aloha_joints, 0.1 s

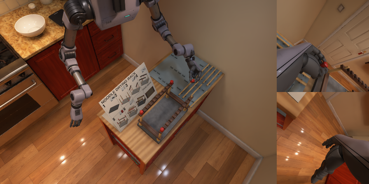R joints -17 23 97 -5 -69 0, 299 -495 46, -40 -46 -79, 91 -8 -41, 96, tips 15 -12 123, 26 105 124, 5 106 125, -16 106 122, -40 102 103. L joints -11 23 109 28 -34 90, 518 322 211, 61 -73 -32, -63 -69 36, 15, tips 14 -32 124, 22 -62 125, 5 -61 125, -12 -42 56, -28 -39 51. Torso joints 692. Base. Camera 933 -335 1204, -44 25 -86, 48 88 0
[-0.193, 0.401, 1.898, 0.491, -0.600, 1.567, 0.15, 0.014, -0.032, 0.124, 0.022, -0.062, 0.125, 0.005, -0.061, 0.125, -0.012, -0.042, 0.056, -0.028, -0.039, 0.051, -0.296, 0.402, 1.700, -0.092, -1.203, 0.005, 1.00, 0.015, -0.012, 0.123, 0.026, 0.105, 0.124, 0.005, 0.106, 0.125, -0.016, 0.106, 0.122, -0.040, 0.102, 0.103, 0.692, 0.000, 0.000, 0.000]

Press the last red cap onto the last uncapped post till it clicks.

[-0.129, 0.415, 1.850, 0.762, -0.534, 1.299, 0.00, 0.018, -0.060, 0.111, 0.021, -0.046, 0.119, 0.005, -0.046, 0.117, -0.012, -0.042, 0.056, -0.027, -0.040, 0.051, -0.296, 0.402, 1.700, -0.091, -1.203, 0.005, 1.00, 0.015, -0.012, 0.123, 0.026, 0.105, 0.124, 0.005, 0.106, 0.125, -0.016, 0.106, 0.122, -0.040, 0.102, 0.103, 0.692, 0.000, 0.000, 0.000]
